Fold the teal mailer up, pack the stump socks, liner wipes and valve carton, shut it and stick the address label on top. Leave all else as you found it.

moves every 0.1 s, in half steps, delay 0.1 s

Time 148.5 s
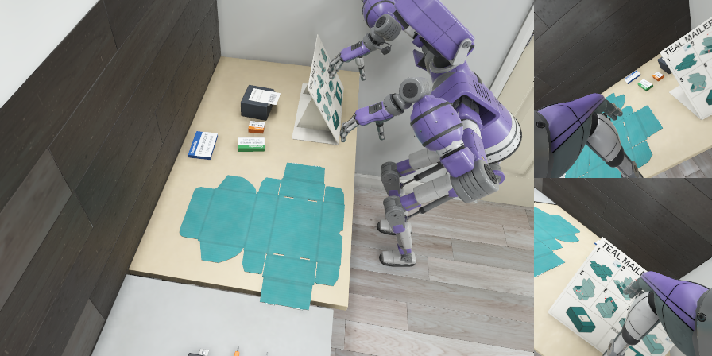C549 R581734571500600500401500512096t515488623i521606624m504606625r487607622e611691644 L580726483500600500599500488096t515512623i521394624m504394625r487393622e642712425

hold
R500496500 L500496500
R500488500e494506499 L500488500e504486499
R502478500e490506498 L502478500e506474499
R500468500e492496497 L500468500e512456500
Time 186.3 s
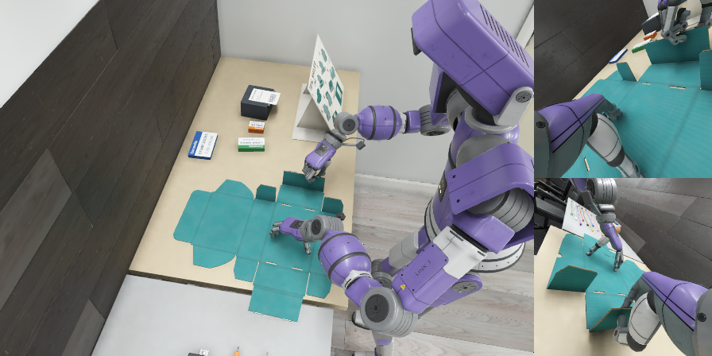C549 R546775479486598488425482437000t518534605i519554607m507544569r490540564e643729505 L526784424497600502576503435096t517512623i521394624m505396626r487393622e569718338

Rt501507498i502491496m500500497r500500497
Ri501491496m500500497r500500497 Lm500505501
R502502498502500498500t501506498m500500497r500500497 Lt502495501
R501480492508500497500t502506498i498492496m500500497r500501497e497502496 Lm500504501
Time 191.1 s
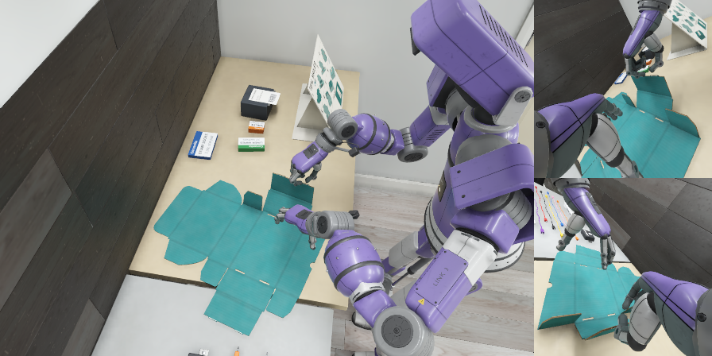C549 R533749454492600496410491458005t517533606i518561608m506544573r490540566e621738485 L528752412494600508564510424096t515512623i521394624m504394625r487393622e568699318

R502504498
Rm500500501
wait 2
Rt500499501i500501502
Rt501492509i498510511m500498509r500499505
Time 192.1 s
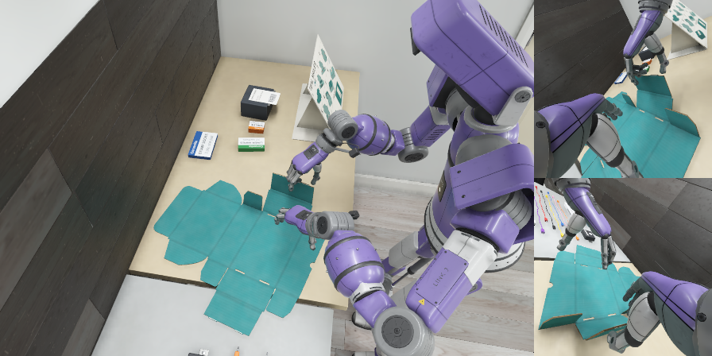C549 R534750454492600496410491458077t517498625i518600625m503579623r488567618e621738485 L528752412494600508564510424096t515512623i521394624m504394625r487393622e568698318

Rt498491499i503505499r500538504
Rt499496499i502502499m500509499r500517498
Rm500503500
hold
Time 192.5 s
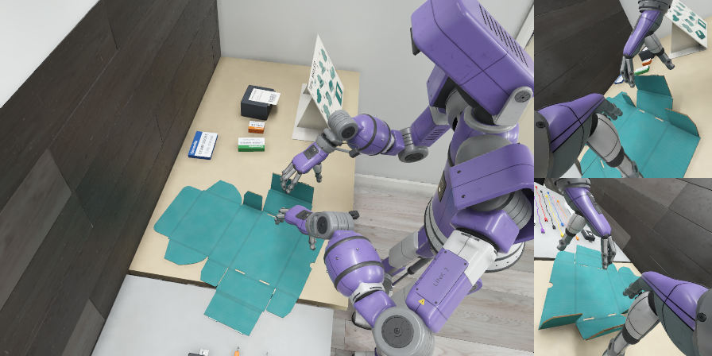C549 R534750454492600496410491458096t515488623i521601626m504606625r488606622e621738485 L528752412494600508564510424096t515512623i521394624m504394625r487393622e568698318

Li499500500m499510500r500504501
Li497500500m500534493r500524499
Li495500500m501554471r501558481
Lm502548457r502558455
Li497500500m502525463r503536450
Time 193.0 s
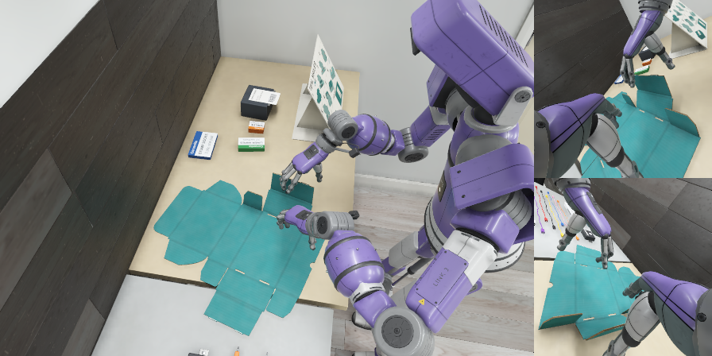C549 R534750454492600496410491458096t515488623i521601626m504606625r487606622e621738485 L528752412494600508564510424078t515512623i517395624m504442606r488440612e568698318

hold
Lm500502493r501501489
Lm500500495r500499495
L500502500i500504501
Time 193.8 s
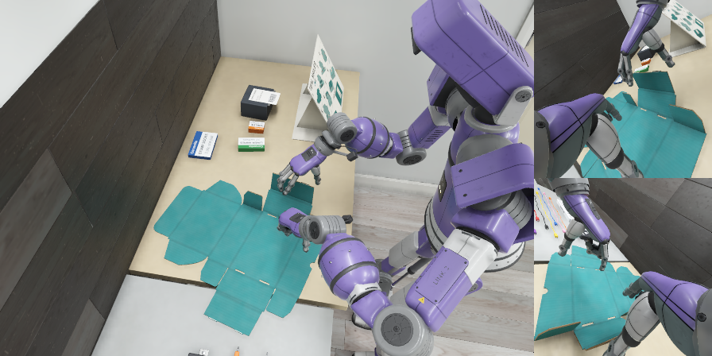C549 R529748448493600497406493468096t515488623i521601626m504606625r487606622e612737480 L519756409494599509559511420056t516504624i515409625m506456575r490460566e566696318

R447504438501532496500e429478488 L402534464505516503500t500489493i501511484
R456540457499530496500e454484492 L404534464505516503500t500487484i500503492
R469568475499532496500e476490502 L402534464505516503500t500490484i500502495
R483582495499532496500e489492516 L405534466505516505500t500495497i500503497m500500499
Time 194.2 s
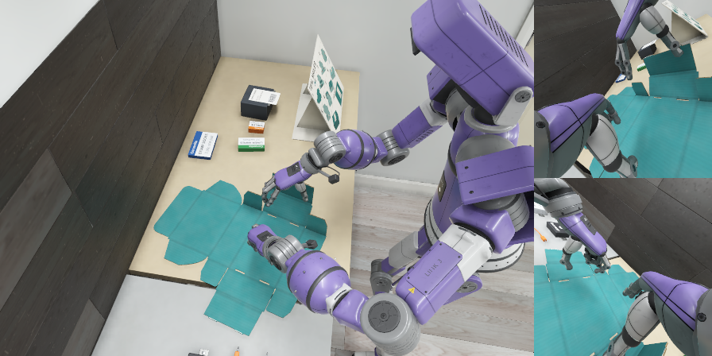C549 R518752436497600499400497491096t515488623i521601626m504606625r487606622e601733478 L498764401494599513549515414034t516487613i516421610m506456575r490460566e559694326

R493588509500532498500e498494521 L431524475505512505500t499498505i501507497m500500497r500500498
R503590516499530496500e511504506 L472512489t500499497i500500499m501500500r500499500
R516586522499524496500e526512498 Lt499498496i500501500m500501500r500500499
R527580528500512498500 Lt500501496i499497501m500500502r500500501
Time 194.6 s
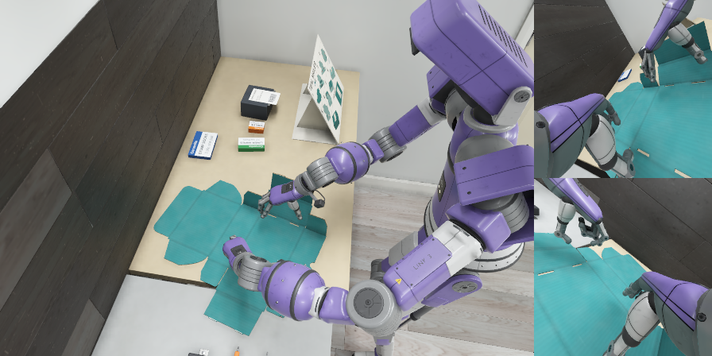C549 R517772438500600500401500515096t515488623i521601626m504606625r487606622e602734480 L486768397493598517542518411028t516483611i516425607m506456573r490459565e557699332

R524566524500504500500 Lt500501498m500500501
R512550512 Li500498500
R502532502
hold
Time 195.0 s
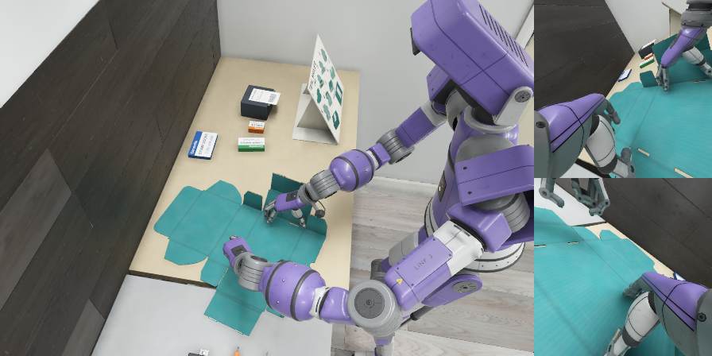C549 R521784442499600500402499518096t515488623i521601626m504605625r487606622e608735481 L486767397492598516542518411029t516484607i516422608m506456574r490460566e557699332

hold
Rm501502501
hold
Rt499500500m501503501
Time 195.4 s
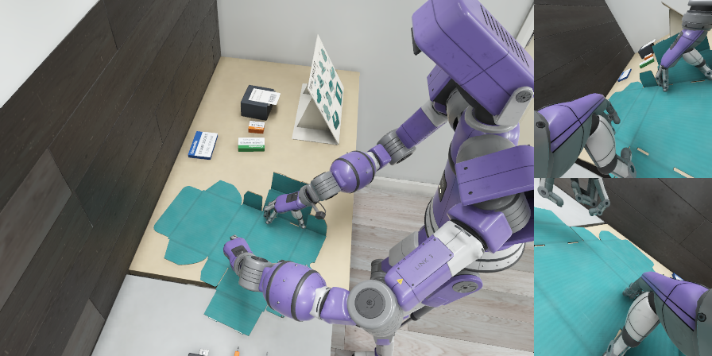C549 R521784442498600500402498519096t515488623i521601626m503605625r487606622e608736481 L487768397492598516543518411030t516484607i516422607m506456574r490460566e557699332

hold
Rm501504501 L494498501
Rt499500500m502504501
L496498501
hold
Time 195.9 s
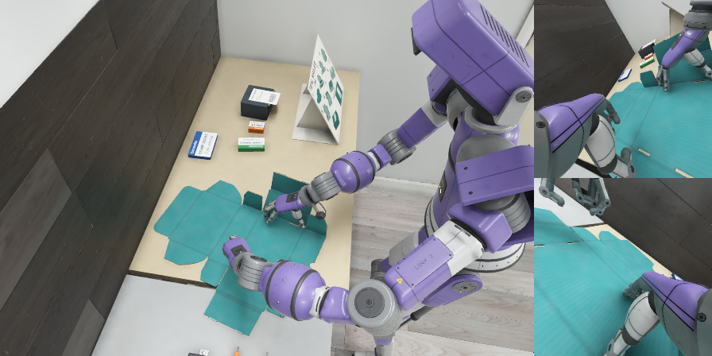C549 R521784442497600500402497519096t515488623i521601626m504605625r487606622e608736481 L486767397492598516543518411030t516484607i516422607m506456574r490460566e557699332

Rm502505501
R505514505499498494500
R516514522499492494500
R529516538499486494500m502505500
R537516548499484494500
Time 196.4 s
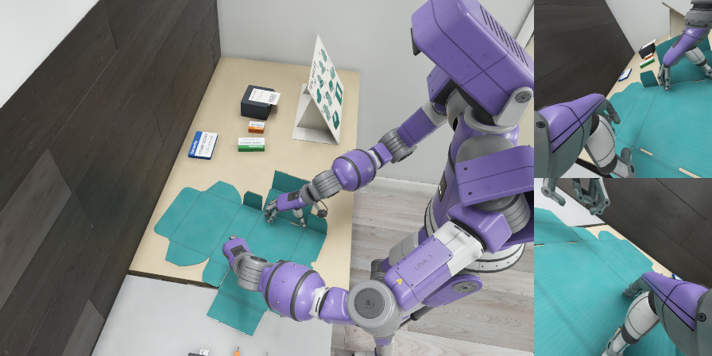C549 R523784445498600500401498514096t517489624i521601626m507610626r487606622e611735486 L486768397492598516543518411030t516484607i516422607m506456574r490460566e557699332

R539514550501484494500t496498499m499501500
R539514548501484496500m498499500
R538514546499484496500t496496498i500505498e531480560
R539514548499484496500m497495501e529476562
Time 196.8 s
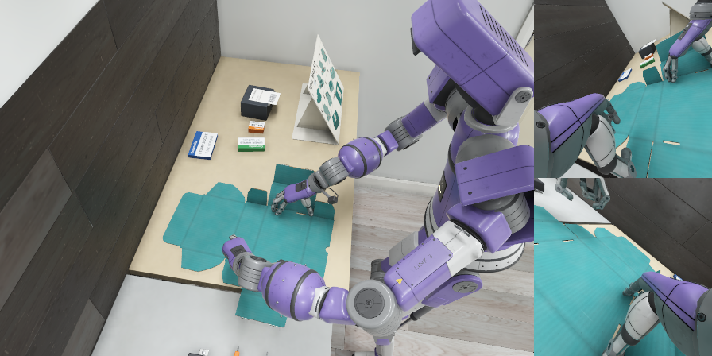C549 R530784454498600500400498502096t516490624i521602625m507613625r487606622e617732498 L486767397492598516543518411030t516484607i516422607m506456574r490460566e557699332

R536510544501486496500t496496498i501506498m497494501
R523498528501492496500i501507498m496493501
R504486510501494496500m496492501
R464484492499486496500t499499499i500501499m497492501
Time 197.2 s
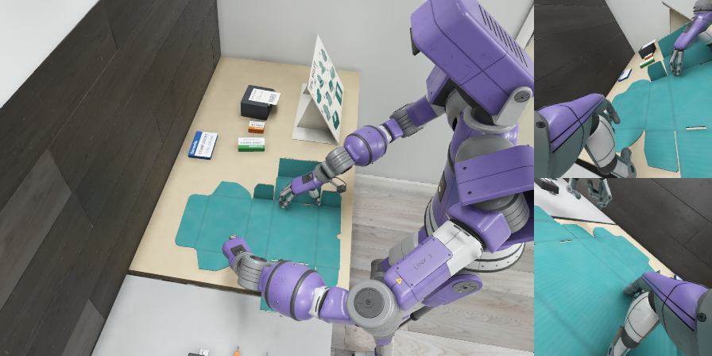C549 R535783460499600500400499495096t512486622i521608623m503607625r487606622e621729506 L486767397492598516542518411030t516484607i516422607m506456574r490460566e557699332

R430490482500478498500t500501500i500499501 L500504500
R415496478500474500500t500503501i500498501m501501500 L500524500
R415498478500474500500t502504501 L500540500
R417498478500478500500t500503501m501503500 L500546500
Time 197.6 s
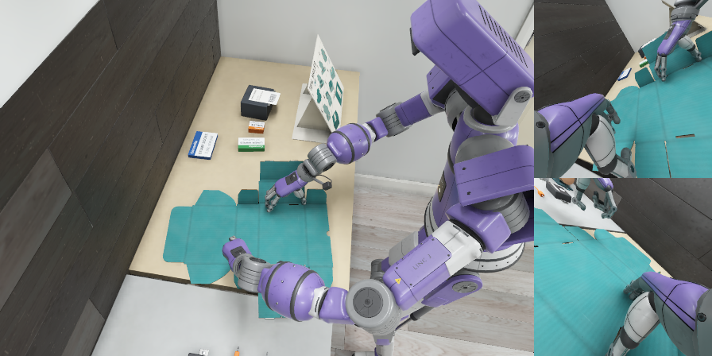C549 R518782456500600500403500477096t513488622i521606624m503605625r487606622e605726502 L486772397492598516542518411030t516484607i516422607m506456574r490460566e557701334

R426500480500484500500t500505501 L502546500
R458522489t497504501 L502548500
R489538496t500503500 L500542500
R504528501500500500500t502501500 L502526502
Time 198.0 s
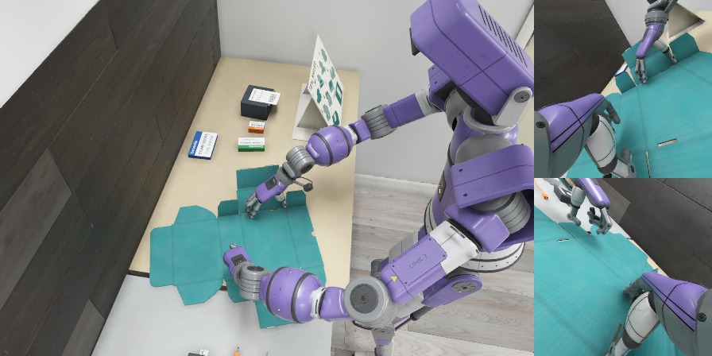C549 R507784453498600499405498470096t512492623i521606624m503605625r488607622e595724496 L486781397492598517542518411030t516484607i516422607m506456574r490460566e558707340

R509524503t503498500
R507524503m501502501 L496502501
hold
Rt503499500
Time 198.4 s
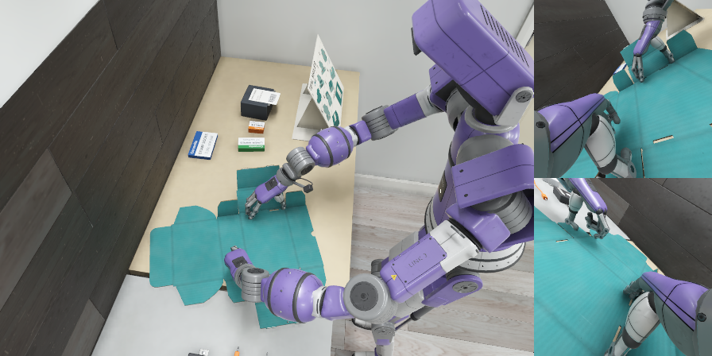C549 R506784453497600500405497470096t514491623i521606624m504604625r488607622e595724496 L486783397492598516542518411030t516484607i516422607m506456574r490460566e558708341

Rm501504501
Rt503500500m501505501r499500499
Rt504501500
R509522503
R509516503t504501500m501506500
R523516506501506494500t504500500r500500501
R544516511501514494500
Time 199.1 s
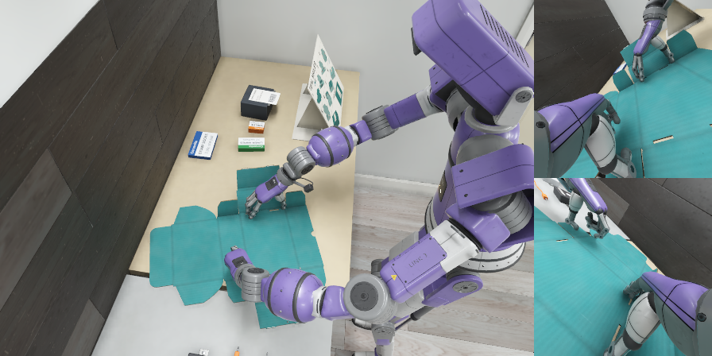C549 R507784454498600500405498470096t515493623i521606624m505607625r487608621e597725497 L486783397492598516543518411030t516484607i516422607m506456574r490460566e558708341

R559516514499520496500r500498501
R564516517499522496500r500496501
R564516517499522496500m500499500
R562516518502522498500m500498501r499496501e557512514
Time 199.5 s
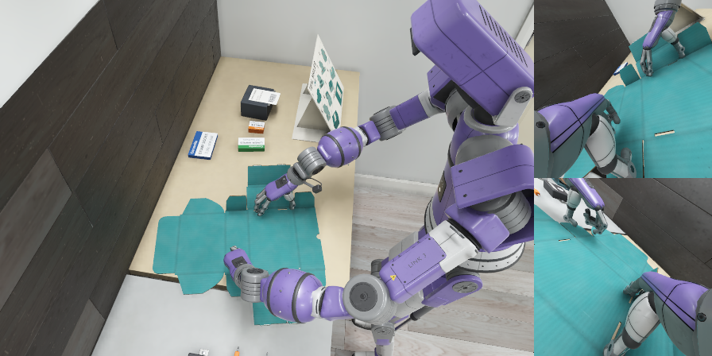C549 R517784456499600500401499483096t517496624i521606624m505611625r488609621e607729500 L486782397492598516542518411030t516484607i516422607m506456574r490460566e558708341

R562516516502520498500m499496501
R564514515500522498500m499495501r499496502
R566514515500522498500
R564514515500522498500t500497500m500494501
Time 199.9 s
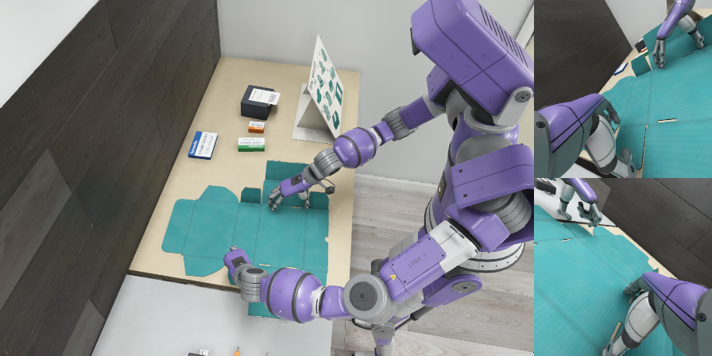C549 R529784459499600500400499498096t518494624i521606624m504610625r487607622e618731502 L486782397492598516542518411030t516484607i516422607m506456574r490460566e558708341

R547514512501516496500t499497500
R525514506m500495501
R513506502t498498499m500494500
R511496502r499497500
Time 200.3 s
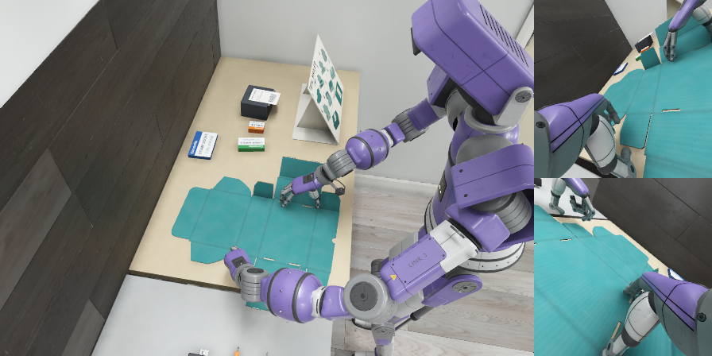C549 R535784460499600500400499506096t518494624i521606624m504608625r487607622e623731502 L486782397492598516543518411030t516484607i516422607m506456574r490460566e558708341

R506470501t498498499
R500442500t498497500m500499501r500499500
R498452498t499496500m500503500r501502499
R500480498t500497500r501503499
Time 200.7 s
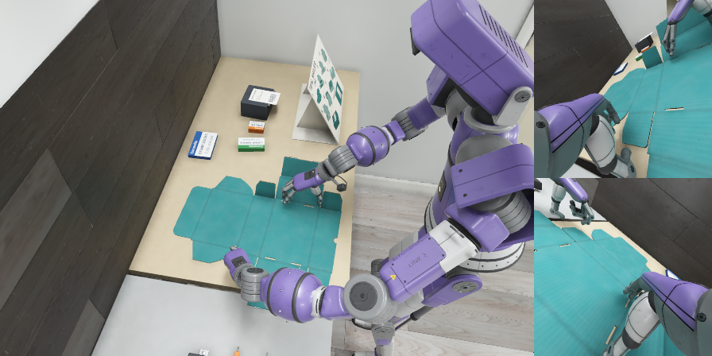C549 R536776460500600500400500507096t515490623i521606624m504603626r487604622e622730503 L486782397492598516542518411030t516484607i516422607m506456574r490460566e558707341

R500496500t500498500
Rm500501500r500501500
hold
hold
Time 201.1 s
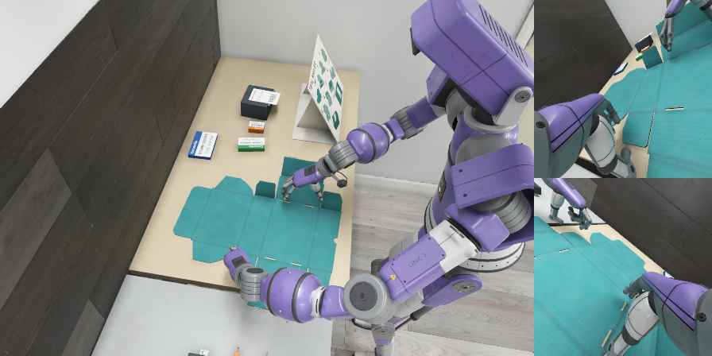C549 R536774460500600500400500507096t515488623i521606624m504606625r488607621e621730503 L486782397492598516542518411030t516484607i516422607m506456574r490460566e558707341

hold
L502504500
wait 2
R468504481500486500500
R435510465500470500500
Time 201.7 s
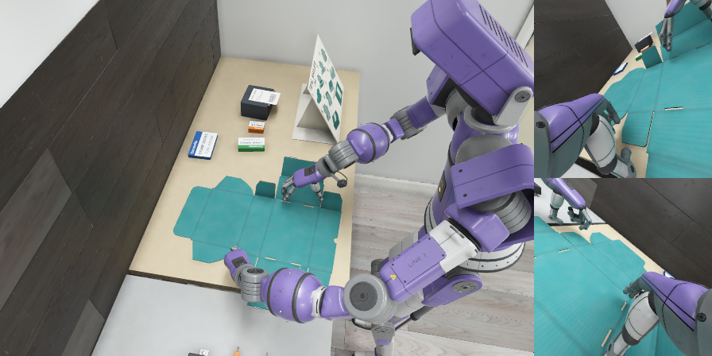C549 R535775460500600500400500506096t515488623i521606624m504606625r488607621e619730503 L486783397492598516542518411030t516484607i516422607m506456574r490460566e558708341

R418516470498464500500
R414522484498466500500
R412524493500470502500
R416528496500476502500
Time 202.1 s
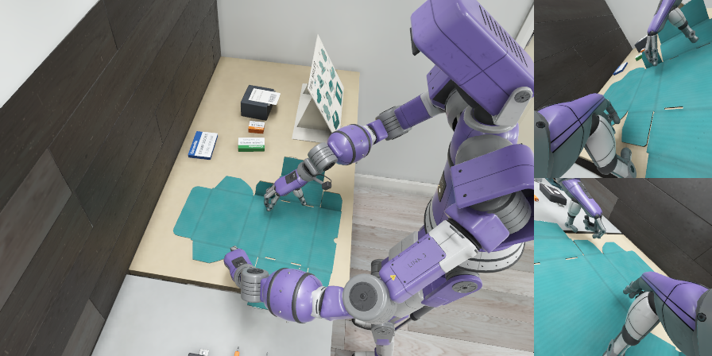C549 R517779454501600500402501480096t515488623i521606624m504606625r488607621e602727499 L486783397492598516543518411030t516484607i516422607m506456574r490460566e558708341

R447538499
R482544499
R500530500
Rm500504501
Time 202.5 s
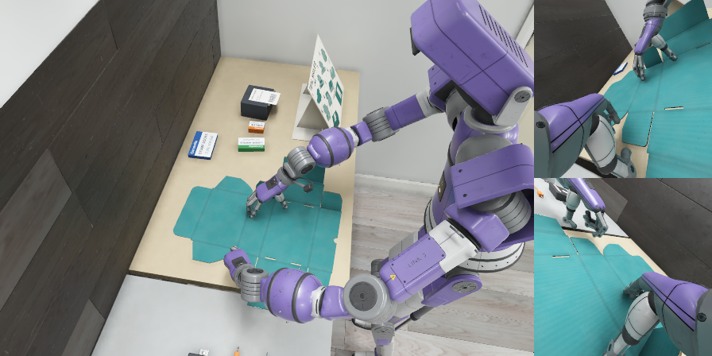C549 R507784454498600500404498473096t515488623i521606624m503603624r488607621e597726495 L486782397492598516542518411030t516484607i516422607m506456574r490460566e558708341

hold
Rm501504501
Rm501505501
Rm501506501
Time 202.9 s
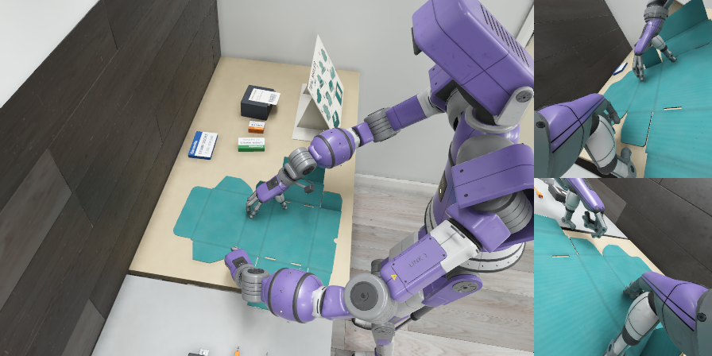C549 R507784454497600500404497473096t515487623i521606624m504603625r488607621e597726495 L487783397492598516542518411030t516484607i516422607m506456574r490460566e558708341

Rm501506501 L496498499
Rm501507501 L494498499
R506524501501498492500 L494498501
Rm501508501
Rm501509500
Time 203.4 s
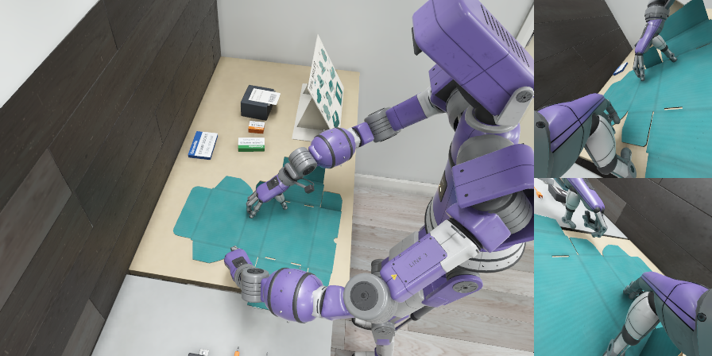C549 R507784454497600499404497472096t515488623i521606624m504604625r488607621e597726496 L486782397492598516542518411030t516484607i516422607m506456574r490460566e558708341

hold
Rm501510500
Le507510505
Le514522508
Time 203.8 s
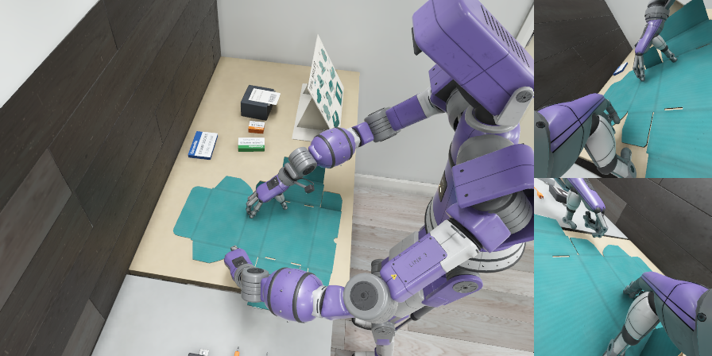C549 R507784454497600499404497472096t515488623i521606624m504609625r488607621e597726496 L486782397492598516542518411030t516484607i516422607m506456574r490460566e559709342

Le514526512
Rm500503500 Le515526514
Rt500501500 Le515524516
R507522503501500494500m500499501 Le513526518
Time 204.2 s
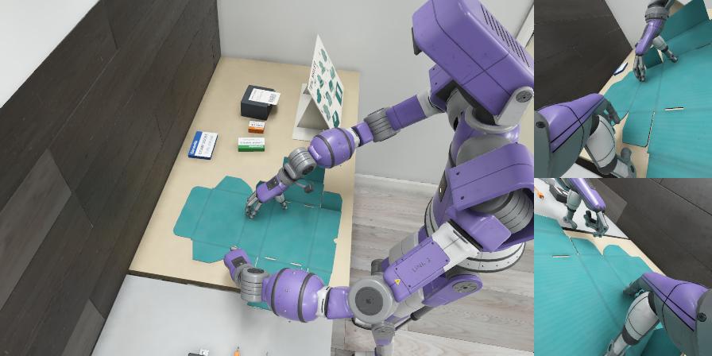C549 R507784454497600499404497472096t515487623i521606624m504613625r488607621e597726495 L486782397492598517542518411030t516484607i516422607m506456574r490460566e562714344

Rm500498501 Le514524520
Rm500497501 Le512524524
Rt501502501m500496501 L496500501e513522526
Rt501503501m500494501 Le511522529
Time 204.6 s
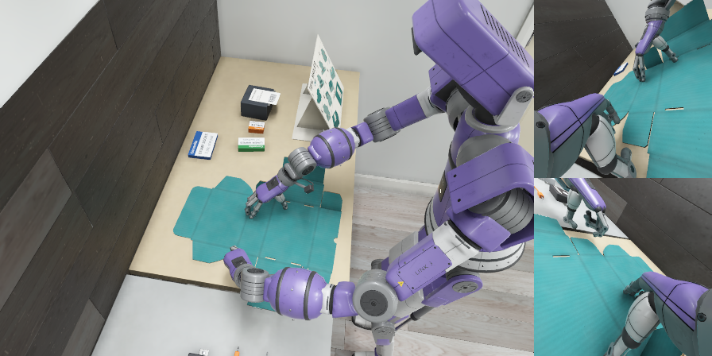C549 R507784454497600499404497472096t515486622i521606624m504613625r488607621e597726495 L486782397492598517542518411030t516484607i516422607m506456574r490460566e565719349

Rm500493501
Rm500492502
Rt501504501m500490502
Rt501505502m500489503
Rt501506502m500488503
